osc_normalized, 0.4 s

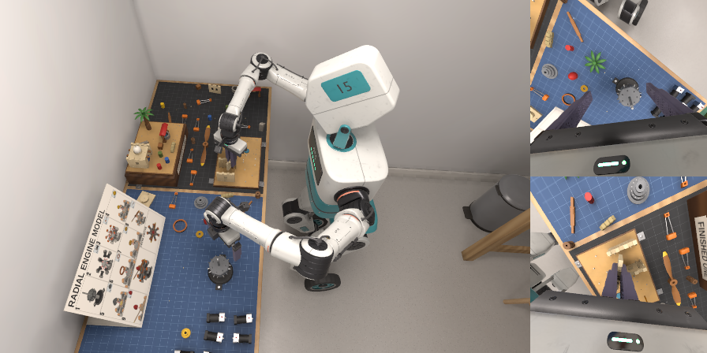R 443 -137 104, 0 0 -100, 77 -64 0, 7. L 481 240 167, 0 0 -100, -59 81 0, 128. Base. Camera 426 681 1314, -8 -52 -85, -100 9 4

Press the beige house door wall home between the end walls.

[0.000, 0.000, -0.056, 0.014, -0.001, 0.013, 0.99, 0.000, 0.000, 0.000, 0.000, 0.000, 0.000, -1.00, 0.000, 0.000, 0.000]
